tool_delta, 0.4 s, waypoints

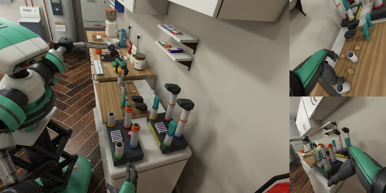R -31 679 341, -34 45 83, 72 -45 53, 96, tips 15 -12 123, 21 106 124, 4 106 125, -13 107 122, -28 104 102. L -124 692 1223, 0 100 -1, -92 0 39, 63, tips 15 -7 125, 23 -85 126, 6 -86 125, -10 -40 66, -22 -39 60. Base. Camera 857, 7 60 80, 99 -12 0

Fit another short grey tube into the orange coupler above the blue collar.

R500500500t500500500 L436545548500499495501t500500500i500500500m500500500r500500500l500500500 B500500500
